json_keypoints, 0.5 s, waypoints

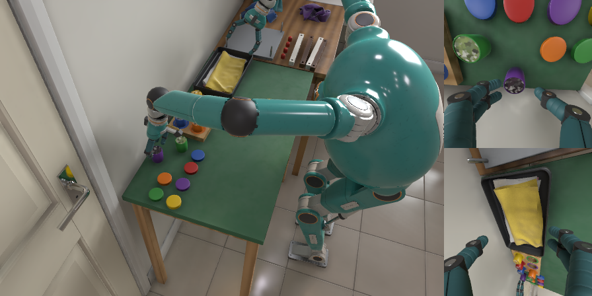R 533 -271 137, 40 32 -86, -92 14 -38, 100, tips 0 -59 146, 12 58 147, -12 57 147. L 647 324 74, 19 0 -98, 1 100 0, 53, tips 0 36 145, 12 -35 146, -12 -35 146. Base. Camera 181 1010 1009, 21 -62 -76, -94 -33 1
{"right": {"points": [484.6, -309.3, 239.7, 587.5, -279.2, 159.3, 477.9, -262.9, 114.1], "thumb": [0.0, -59.0, 145.8], "index": [11.5, 58.0, 146.8], "middle": [-11.5, 57.4, 146.8]}, "left": {"points": [623.4, 324.2, 191.6, 647.0, 360.3, 73.8, 646.5, 286.9, 74.0], "thumb": [0.0, 35.8, 145.4], "index": [11.5, -34.9, 146.4], "middle": [-11.5, -34.5, 146.4]}, "base": [0.0, 0.0, 0.000]}

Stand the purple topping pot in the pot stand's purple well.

{"right": {"points": [484.6, -309.3, 239.9, 587.5, -279.2, 159.4, 477.9, -262.8, 114.3], "thumb": [0.0, -58.8, 145.7], "index": [11.5, 57.5, 146.7], "middle": [-11.5, 57.8, 146.8]}, "left": {"points": [626.4, 318.3, 171.8, 650.1, 354.7, 53.9, 649.6, 280.8, 54.2], "thumb": [0.0, 36.1, 145.4], "index": [11.5, -35.2, 146.5], "middle": [-11.5, -34.9, 146.5]}, "base": [0.1, 0.0, 0.000]}
